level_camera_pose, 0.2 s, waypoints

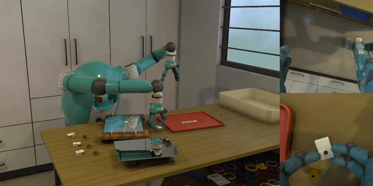R 91 618 1591, 0 100 -2, -78 -1 -62, 15, tips 0 -18 129, 12 15 131, -12 13 131. L 210 469 2117, 0 100 1, -79 0 -61, 126, tips 0 75 145, 12 -74 147, -12 -74 147. Base. Camera 640, 0 26 97, 100 0 0
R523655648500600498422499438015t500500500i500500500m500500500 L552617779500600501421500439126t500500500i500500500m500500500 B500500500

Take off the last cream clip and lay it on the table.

R523659648500600498423499437000t500503498i500495498
